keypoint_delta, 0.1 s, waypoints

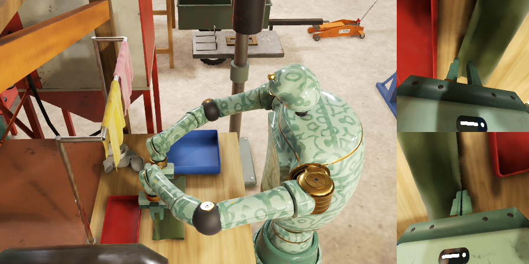R -151 1217 1007, 1 95 -31, -100 0 -1, 2. L -151 1187 870, 1 100 1, 100 -1 1, 20. Base. Camera 1235, 0 66 75, 100 0 0

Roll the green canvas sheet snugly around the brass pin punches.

R499502506496496489505496489 L503489503515499500487500500 B500500500
